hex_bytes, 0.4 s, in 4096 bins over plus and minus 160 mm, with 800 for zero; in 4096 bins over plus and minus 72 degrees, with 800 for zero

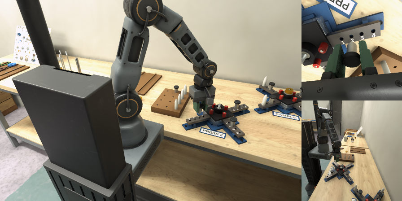R 194 512 724, -1 100 -1, -97 -1 -24, 27. Base. Camera 1465, -3 54 84, 100 5 0

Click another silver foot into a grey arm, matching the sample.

8117FE88C800800800CC3800800800
